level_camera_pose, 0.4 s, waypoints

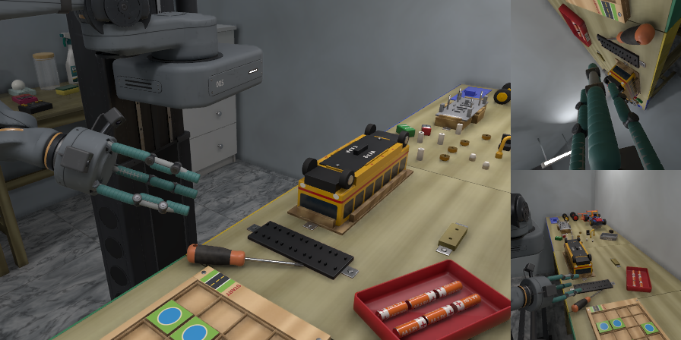R -113 322 600, 95 29 -10, -29 96 5, 46. Base. Camera 461, 0 42 91, 100 0 0
R472580400595529490471596505046 B500500500

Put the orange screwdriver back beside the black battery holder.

R470575400595528490472596504046
